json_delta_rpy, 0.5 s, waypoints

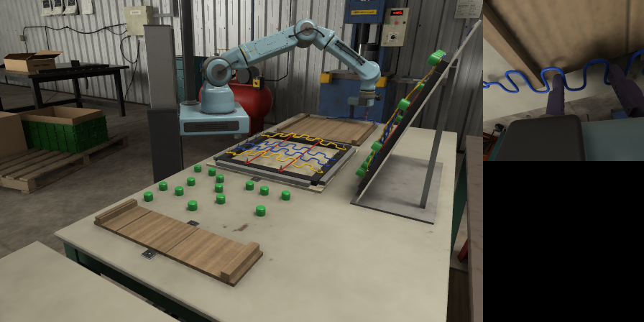R 706 -90 26, 0 -2 -100, -62 78 -1, 53. Base. Camera -49 -1451 375, 14 92 -36, 99 -15 0

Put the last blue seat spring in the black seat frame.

{"arm": {"position": {"x": -31.5, "y": -26.9, "z": 49.0}, "rotation": {"roll": 0.0, "pitch": -0.1, "yaw": 1.1}, "grip": 0.60}, "base": {"forward": -0.1, "left": -0.2, "turn_left": 0.0}}
